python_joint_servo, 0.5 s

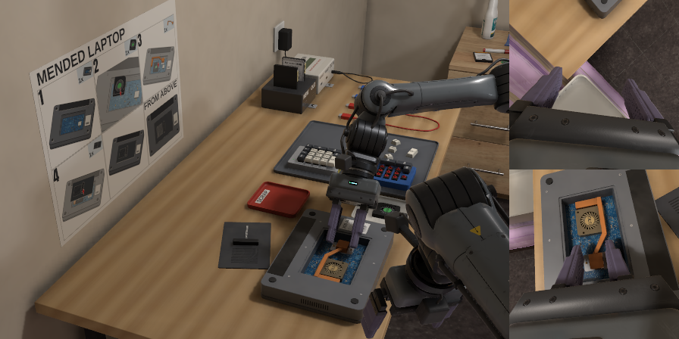R joints 50 24 -53 65 -70 0 -159, 554 -50 43, 0 68 -73, 100 0 0, 36. L joints 33 60 -37 129 -84 -22 -93, 390 231 130, 23 -27 -93, -81 -59 -3, 94. Torso joints 412. Camera 312 979 797, 33 -80 -50, -92 -38 0
right.servo_j([0.867, 0.418, -0.925, 1.126, -1.214, -0.005, -2.778])
right.gripper.move(0.036)
left.servo_j([0.571, 1.050, -0.651, 2.253, -1.458, -0.379, -1.618])
left.gripper.move(0.094)
torso.move(0.412)

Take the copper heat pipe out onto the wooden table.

right.servo_j([0.878, 0.423, -0.964, 1.116, -1.188, 0.022, -2.777])
right.gripper.move(0.000)
left.servo_j([0.573, 1.050, -0.650, 2.255, -1.461, -0.376, -1.615])
torso.move(0.411)
